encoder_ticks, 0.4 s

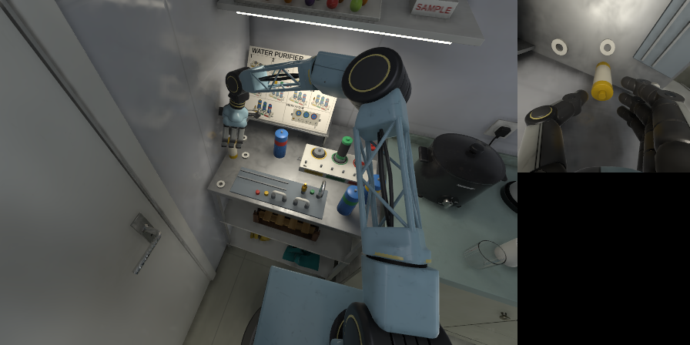R joints -7 63 52 78 -41 55 -138, 691 527 927, -7 21 -98, -95 -32 0, 54, tips 0 -40 176, 30 37 178, 0 37 178, -30 37 178. Torso joints 532. Base. Camera 11 222 1674, 57 15 -81, 25 -97 0
1964,2765,2642,2930,1581,2677,480,54,0,-40,176,30,37,178,0,37,178,-30,37,178,532,0,0,2048

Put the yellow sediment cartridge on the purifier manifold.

1958,2784,2628,2932,1570,2654,482,54,0,-41,176,30,37,178,0,38,178,-30,37,178,532,0,0,2048
